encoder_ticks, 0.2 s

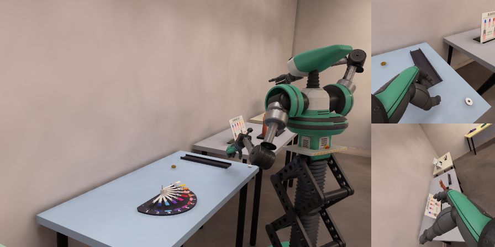R joints 3 140 31 138 -114 63 7, 478 -175 544, 85 40 -34, 38 -92 -12, 96, tips 15 -12 123, 21 106 124, 4 106 125, -13 107 122, -28 104 102. L joints -19 35 -10 129 12 -50 65, 396 168 85, 19 -49 -85, -93 -36 0, 18, tips 15 -24 125, 15 -70 125, 6 -44 74, -10 -40 66, -21 -39 60. Torso joints 291. Base. Camera -1081 1423 677, 84 -50 -20, -50 -86 4
2083,3643,2405,3619,748,2761,2131,96,15,-12,123,21,106,124,4,106,125,-13,107,122,-28,104,102,1830,2442,1929,3517,2188,1476,2787,18,15,-24,125,15,-70,125,6,-44,74,-10,-40,66,-21,-39,60,291,0,0,2048

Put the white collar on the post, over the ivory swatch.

2084,3642,2405,3619,747,2761,2131,96,15,-12,123,21,106,124,4,106,125,-13,107,122,-28,104,102,1900,2397,1802,3457,2165,1497,2730,18,15,-23,125,15,-69,125,6,-44,74,-10,-40,66,-21,-39,60,291,0,0,2048
